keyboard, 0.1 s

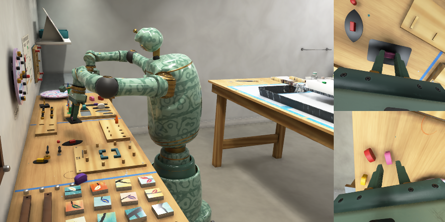R -508 463 2093, -1 100 0, -70 0 -71, 32. L -446 469 1453, -18 97 -13, -55 1 84, 25. Base. Camera 557, 1 28 96, 100 -3 0

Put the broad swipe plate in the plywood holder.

R> f7 w2 L> a1 f1 w28 e2 x25
